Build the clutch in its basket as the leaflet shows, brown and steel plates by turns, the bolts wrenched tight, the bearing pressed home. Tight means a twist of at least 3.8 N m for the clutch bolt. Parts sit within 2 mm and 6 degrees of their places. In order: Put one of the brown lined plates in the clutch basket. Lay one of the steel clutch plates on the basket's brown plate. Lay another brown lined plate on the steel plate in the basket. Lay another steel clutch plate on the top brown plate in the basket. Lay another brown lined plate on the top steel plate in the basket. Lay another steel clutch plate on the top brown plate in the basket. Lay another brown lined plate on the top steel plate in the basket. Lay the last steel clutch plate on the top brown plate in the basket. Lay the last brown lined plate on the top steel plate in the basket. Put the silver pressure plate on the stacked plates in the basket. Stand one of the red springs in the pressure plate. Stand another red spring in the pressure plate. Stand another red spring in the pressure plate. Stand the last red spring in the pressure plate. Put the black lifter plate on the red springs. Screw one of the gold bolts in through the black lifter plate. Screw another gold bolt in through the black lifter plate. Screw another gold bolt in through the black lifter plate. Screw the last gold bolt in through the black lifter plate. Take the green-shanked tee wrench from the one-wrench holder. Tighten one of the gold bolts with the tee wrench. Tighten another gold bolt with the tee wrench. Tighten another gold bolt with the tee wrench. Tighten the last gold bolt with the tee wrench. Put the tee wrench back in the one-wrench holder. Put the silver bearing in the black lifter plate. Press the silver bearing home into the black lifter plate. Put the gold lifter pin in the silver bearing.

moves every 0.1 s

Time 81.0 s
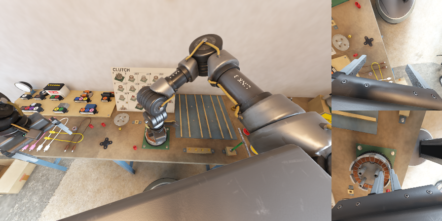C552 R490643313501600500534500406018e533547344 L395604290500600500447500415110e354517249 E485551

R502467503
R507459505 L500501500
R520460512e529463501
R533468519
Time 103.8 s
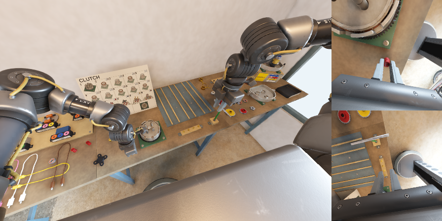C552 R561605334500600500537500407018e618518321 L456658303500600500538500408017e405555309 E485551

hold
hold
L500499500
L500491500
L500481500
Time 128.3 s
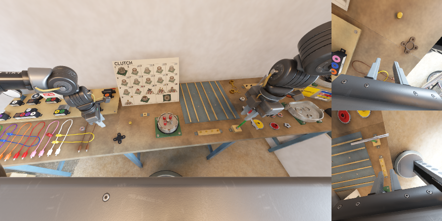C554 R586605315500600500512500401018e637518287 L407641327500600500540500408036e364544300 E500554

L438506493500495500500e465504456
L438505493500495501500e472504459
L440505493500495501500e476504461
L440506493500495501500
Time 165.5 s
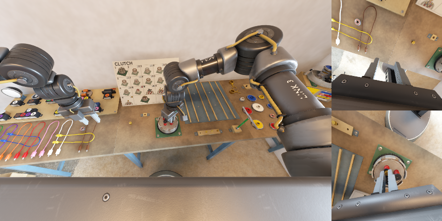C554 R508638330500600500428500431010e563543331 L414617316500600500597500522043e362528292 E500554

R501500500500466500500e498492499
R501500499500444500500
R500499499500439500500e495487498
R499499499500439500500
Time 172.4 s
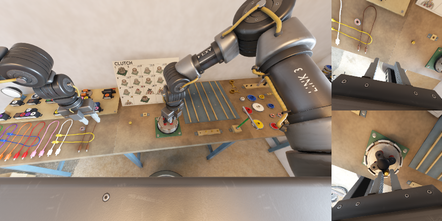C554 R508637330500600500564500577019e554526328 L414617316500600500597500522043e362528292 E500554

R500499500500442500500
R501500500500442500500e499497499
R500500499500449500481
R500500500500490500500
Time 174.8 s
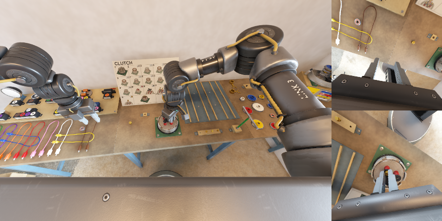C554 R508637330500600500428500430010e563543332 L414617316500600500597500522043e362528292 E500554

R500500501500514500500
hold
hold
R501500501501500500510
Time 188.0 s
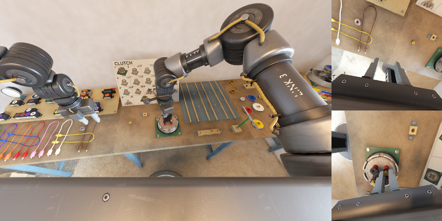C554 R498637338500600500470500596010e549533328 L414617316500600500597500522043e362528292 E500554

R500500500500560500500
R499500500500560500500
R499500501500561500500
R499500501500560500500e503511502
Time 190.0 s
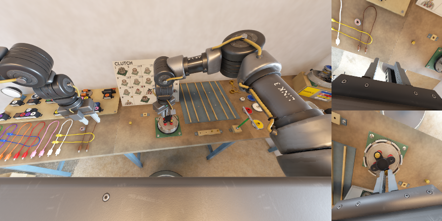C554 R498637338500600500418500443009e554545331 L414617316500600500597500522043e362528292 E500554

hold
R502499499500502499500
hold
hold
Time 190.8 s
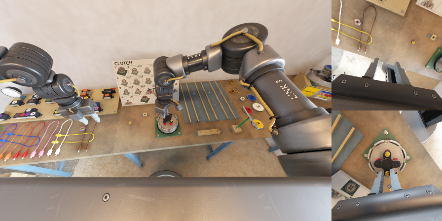C554 R498637338500600500467500405019e553542331 L414617316500600500597500522043e362528292 E500554

R500499500500439500500
R500500500500439500500e494485497
R500500500500439500500
R500500500500439500500e492485496
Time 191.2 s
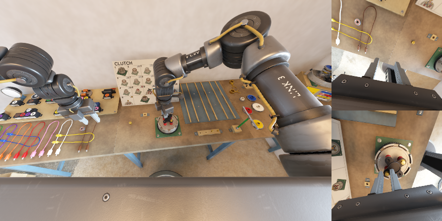C554 R498637338500600500554500416019e550536329 L414617316500600500597500522043e362528292 E500554

R500499500500440500500
R500499500500440500500e491484495
R500500500500441500500
R500500500500440500500e497494498
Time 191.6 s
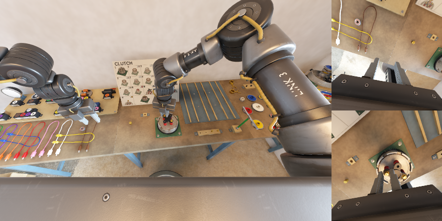C554 R498637338500600500599500490019e547530327 L414617316500600500597500522043e362528292 E500554

R500500499500440500500e501499500
R501500500500440501500e501499500
R501500500500440500500e502500500
R500500500500440500500
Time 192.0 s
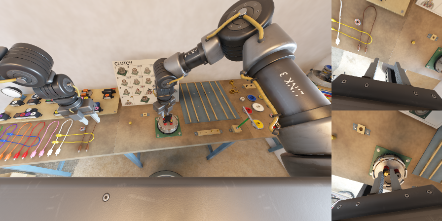C554 R498637338500600500570500571019e547529327 L414617316500600500597500522043e362528292 E500554

R499500500500440500500e501500500
R500499500500439500500e502501501
R501500500500440500500e502501501
R500500500500440500500e502502501
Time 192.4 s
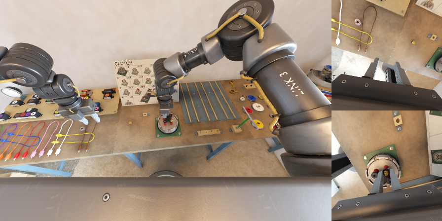C554 R498637338500600500489500599019e547529327 L414617316500600500597500522043e362528292 E500554

R500500499500439500500
R500500500500439500500e500500500
R500499500500440500500
R500500500500448500481
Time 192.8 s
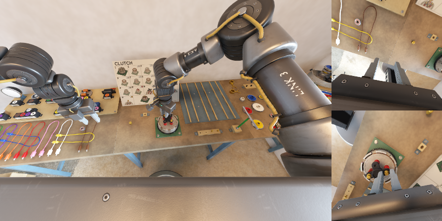C554 R498637338500600500416500554019e546529327 L414617316500600500597500522043e362528292 E500554

R500500500500488500500
R500500499499534500500
R500500500500556500500
R500500500500560500500
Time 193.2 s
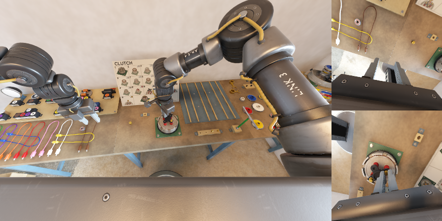C554 R498637338500600500450500586009e547531328 L414617316500600500597500522043e362528292 E500554

R500500500500560501500
R500500500500560500500
R500500501500561500500
R500500501500560500500
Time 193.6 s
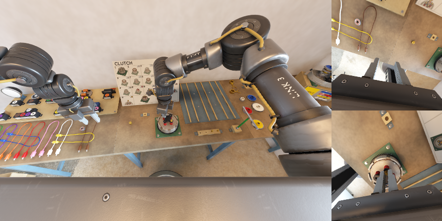C554 R498637338500600499537501593009e551538330 L414617316500600500597500522043e362528292 E500554

R500500501501560500500e504510502
R500500501501560500500
R500500501500561500500
R500500501500560500500e502505501
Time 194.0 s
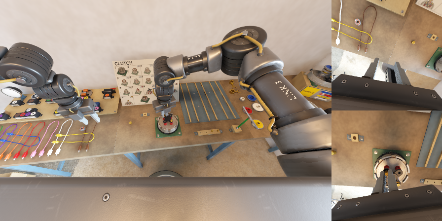C554 R498637338500600499596500529009e553543331 L414617316500600500597500522043e362528292 E500554

R501500501501560500500
R501500501501560500500e500499500
R501500501500560500500e500500500
R501500501500559499500e496497499
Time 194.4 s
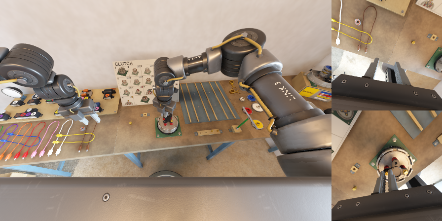C554 R498638338500600500583500445009e554544331 L414617316500600500597500522043e362528292 E500554

R501500501500560499500e499500500
R501500501500561500500e498496499
R501500501500561500500
R502500501500561500500e500499500
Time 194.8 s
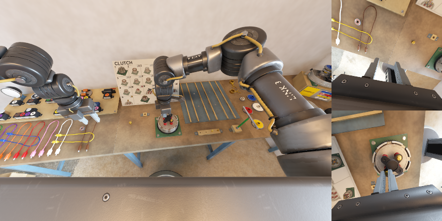C554 R498637338500600500509500400009e553544331 L414617316500600500597500522043e362528292 E500554

R502500501500561500500e500499500
R502500501500561500500e497497499
R502500500500560499500e500501500
R501500500500552500510
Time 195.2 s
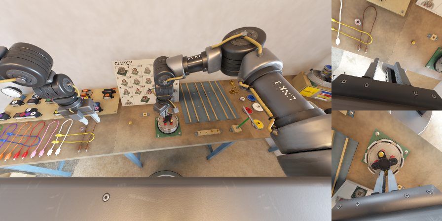C554 R498637338500600500428500431009e553544331 L414617316500600500597500522043e362528292 E500554

R501500500500510500500
R501500500500466500500e498490499
R501500500500443500500
R500500500500439500500
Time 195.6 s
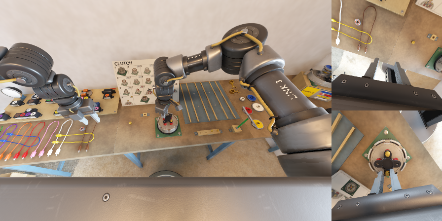C554 R498637338500600500468500405019e553542331 L414617316500600500597500522043e362528292 E500554

R500500499500439500500e493485497
R500500500500439500500
R500500500500439500500
R500500499500440500500e493486496
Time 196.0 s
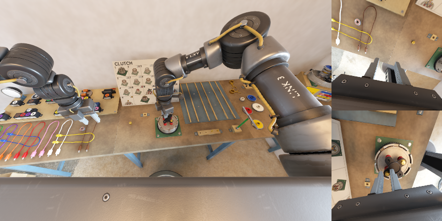C554 R498638338500600500554500416019e550536329 L414617316500600500597500522043e362528292 E500554

R500500500500440500500
R500500500500439500500e489483494
R500500500500439500500e493488496
R500499500500441500500e498494498
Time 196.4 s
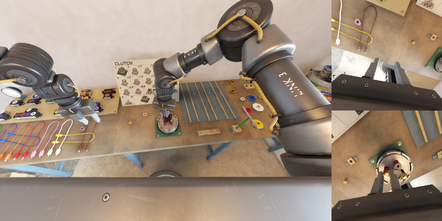C554 R498638338500600500599500489019e547530327 L414617316500600500597500522043e362528292 E500554

R500500500500440500500e501500500
R501500500500439500500
R500500500500439500500e503501501
R500500500500439500500e504504502
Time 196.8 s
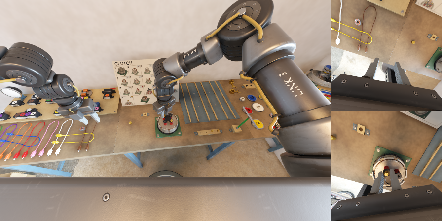C554 R498637338500600500570500571019e546529327 L414617316500600500597500522043e362528292 E500554

R500500500500440500500e502501501
R500500500500440500500e501499500
R500500500500439500500e500500500
R500500499500440500500e501500500
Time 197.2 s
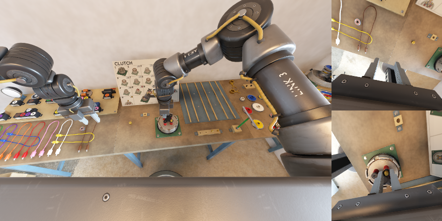C554 R498637338500600500489500599019e547530327 L414617316500600500597500522043e362528292 E500554

R500500500500440500500e501500500
R500500500500439500500e500499500
R500500500500440500500e498497499
R500500500500443500500e498498499
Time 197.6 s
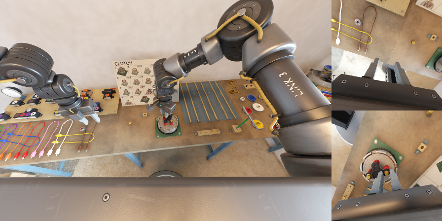C554 R498638338500600500416500554019e546529327 L414617316500600500597500522043e362528292 E500554

R500500500500464500500
hold
hold
hold
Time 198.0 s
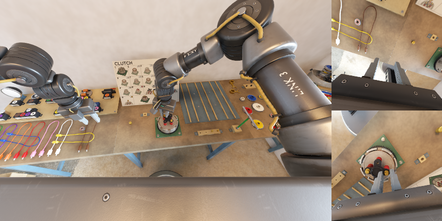C554 R498637338500600500406500535019e546529327 L414617316500600500597500522043e362528292 E500554

R501500500500525500481
R501500500500550500500
R500500500500560500500
R500500500500560500500
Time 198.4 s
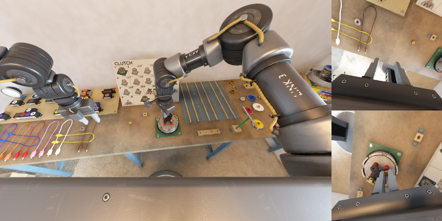C554 R498637338500600500449500586010e549533328 L414617316500600500597500522043e362528292 E500554

R500500500500560500500
R500500500500561500500
R500500500500560501500
R500500501500560501500
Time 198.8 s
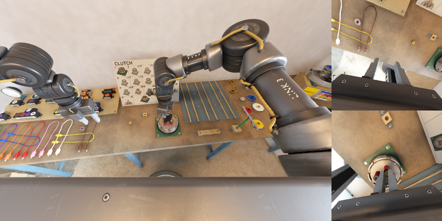C554 R498637338500600500536500593009e552540330 L414617316500600500597500522043e362528292 E500554

R500500501500560500500
R500500501500561500500e502508501
R500500501500561500500e500500500
R500500502501560500500e500500500
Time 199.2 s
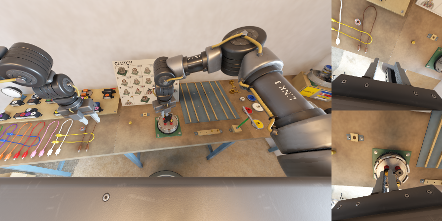C554 R498638338500600500595500530009e553543331 L414617316500600500597500522043e362528292 E500554

R500500502501560500500e500499500
R501499502500561500500e500500500
R501500501500561500500e500499500
R501499501501560500500e501498500
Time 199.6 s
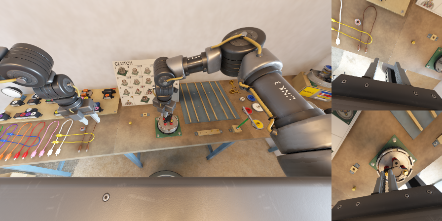C554 R498638338500600500583500444009e553544331 L414617316500600500597500522043e362528292 E500554

R501499501501561500500e501499500
R501499501500560500500e501499500
R501499501500561500500e501497500
R501499501501560500500e500501500
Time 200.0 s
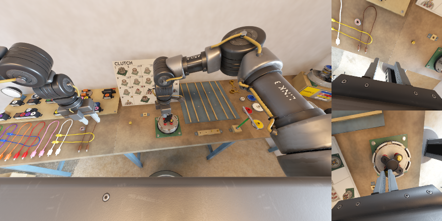C554 R498638338501600500509500400009e553543331 L414617316500600500597500522043e362528292 E500554

R501499501501561500500e501499500
R501499501500561500500e501498500
R501499501501560500500e501498500
R501499501501552500510
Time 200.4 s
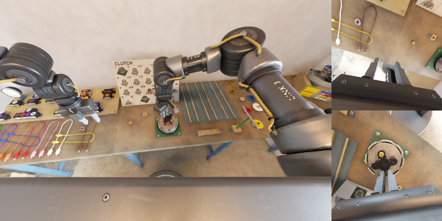C554 R498637338501600500429500430009e553544331 L414617316500600500597500522043e362528292 E500554

R501499501501511501500e502498500
R501499501500468501500
R500500499500446500500
R499500499500441500500e493485497
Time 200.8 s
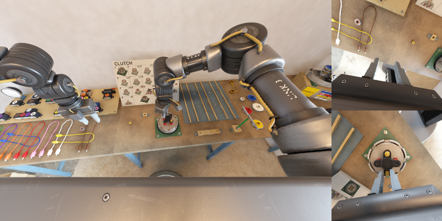C554 R498638338500600500466500406019e552541330 L414617316500600500597500522043e362528292 E500554

R500500500500441500500
R500500499500442500500
R500500499500442500500e493484496
R501499500500442500500
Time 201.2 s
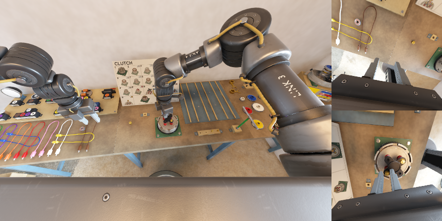C554 R498637338500600500550500413019e549535329 L414617316500600500597500522043e362528292 E500554

R500499500500442500500
R500500500500442500500
R500500500500441500500
R500500500500442500500e497495498
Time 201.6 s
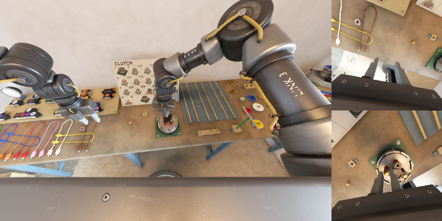C554 R498637338500600500598500482019e546530327 L414617316500600500597500522043e362528292 E500554

R500499500500442500500e502502501
R501499500500442500500
R501500500500441500500e501499500
R500500500500442500500
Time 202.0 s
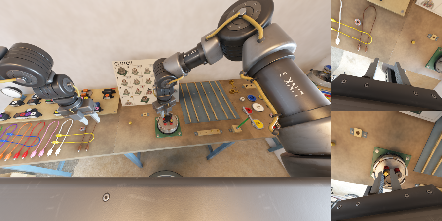C554 R498637338500600500578500563019e546529327 L414617316500600500597500522043e362528292 E500554

R500500500500442500500e501500500
R500499500500441500500e503502501
R500500499500442500500
R500500500500450500481e501502501
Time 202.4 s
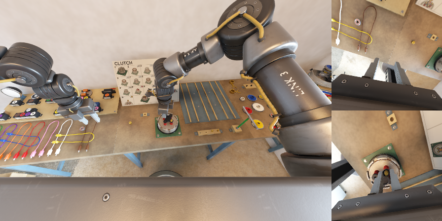C554 R498637338500600500504500600019e546529327 L414617316500600500597500522043e362528292 E500554

R500500500500490500500
R500500500500534500500
R500500501500554500500
R500500501500558501500
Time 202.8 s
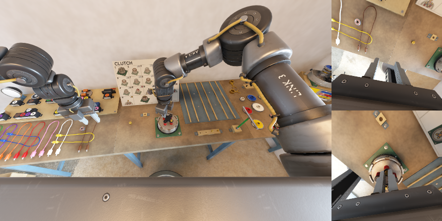C554 R498637338500600500548500588009e549534329 L414617316500600500597500522043e362528292 E500554

R500500501500559501500
R501500501500558500500
R501500501500558500500
R501500501500558500500
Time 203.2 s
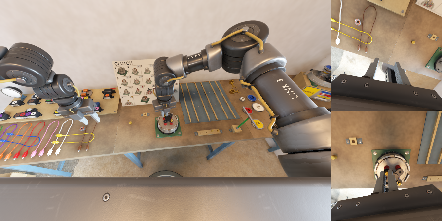C554 R498637338500600500598500521009e553541330 L414617316500600500597500522043e362528292 E500554

R501500501500559500500
R501500501500558500500e499503500
R501500501500559499500e499500500
R501500501500559499500e497495499
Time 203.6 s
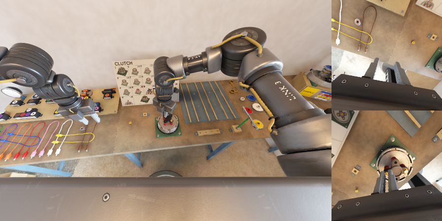C554 R498637338500600500579500438009e554544331 L414617316500600500597500522043e362528292 E500554

R501500501500558499500
R501500501500557500500e500501500
R501500501500558500500e500499500
R501500501500558500500e497497499
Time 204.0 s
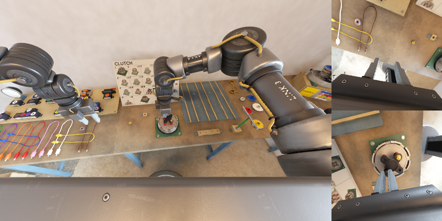C554 R498637338500600500505500400009e553544331 L414617316500600500597500522043e362528292 E500554

R501500501500558499500e500498500
R501500501500558499500e500499500
R501500501500558500500e500500500
R501500500500555500500
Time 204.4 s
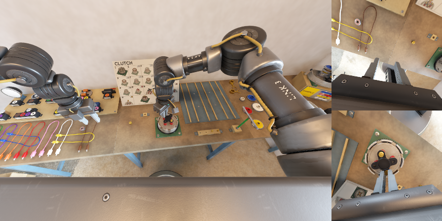C554 R498637338500600500427500431009e553543331 L414617316500600500597500522043e362528292 E500554

R501500500500534500500
R501500500500512500500
hold
hold
R501500500500500500510
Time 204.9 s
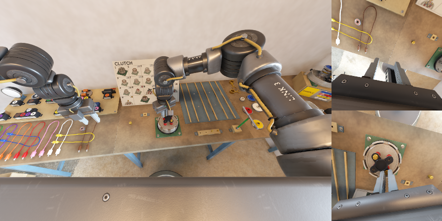C554 R498637338500600500415500448009e554545331 L414617316500600500597500522043e362528292 E500554

hold
hold
hold
R500499500
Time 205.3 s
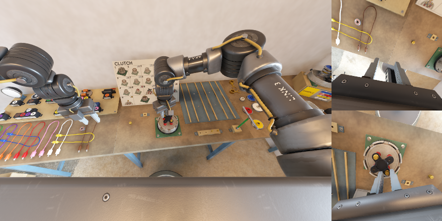C554 R498637338500600500415500448019e554545331 L414617316500600500597500522043e362528292 E500554

R500491500500499500500
R503483499500496500505
R513483497500484500500
R523488495500470500500e521481499
